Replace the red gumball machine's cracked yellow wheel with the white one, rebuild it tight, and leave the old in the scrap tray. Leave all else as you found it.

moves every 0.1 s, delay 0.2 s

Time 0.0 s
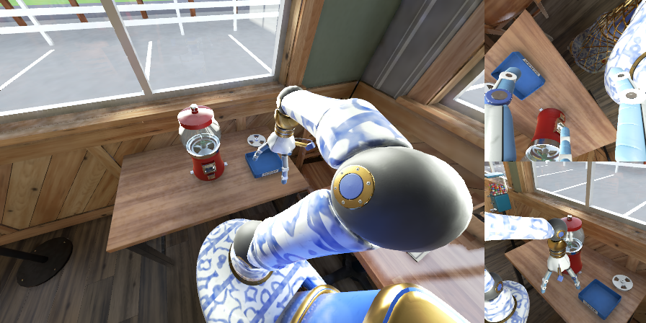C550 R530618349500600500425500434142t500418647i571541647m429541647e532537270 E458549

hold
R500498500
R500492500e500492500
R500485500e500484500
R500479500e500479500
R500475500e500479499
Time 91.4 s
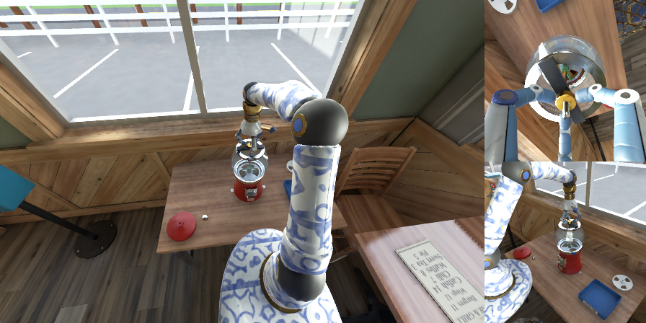C549 R507629388500600500420500441034t500475631i522513632m478512631e532547313 E493549

R500500499499554500500
R500500500499554500500i500501501
R501499500499554500500
R501499500500554500500
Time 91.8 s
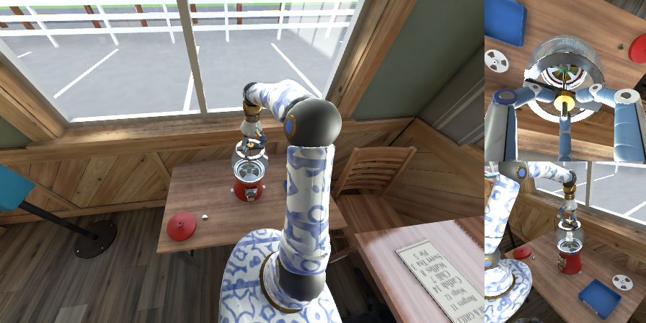C549 R507630388500600500402500518036t500474632i523513632m477513632e528546312 E493549

R500500500500554500500
R500500500499553500500
R500500500499553500500
R500500500499554500500
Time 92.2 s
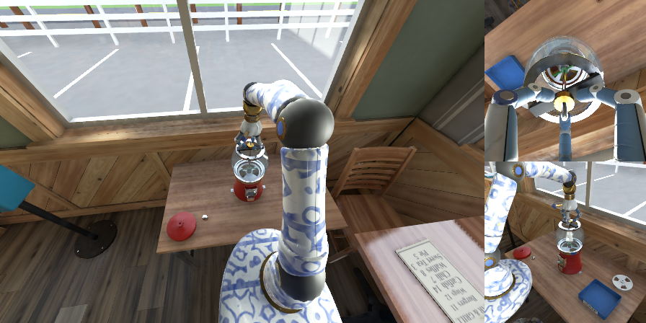C549 R507629388500600500446500584036t500474632i523514633m477513632e524546311 E493549

R500500500500554500500
R500500500500554499500
R500499499499554500500
R500500500500553500500
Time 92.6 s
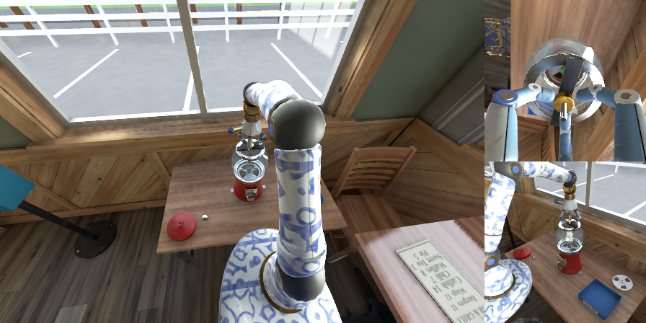C549 R507630388500600500524500597036t500474632i523514633m477513632e521546310 E493549

R501500500500553500500
R500500500500554500500
R500500500499553500500
R500500500499553500500
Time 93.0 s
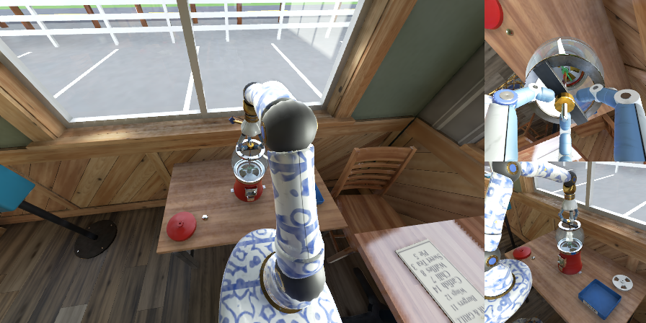C549 R507629388500600500582500558036t500474632i523514633m477513632e517546310 E493549

R501500500500554499500
R500500500500554499500
R500500500500554500500
R500500500500554500500
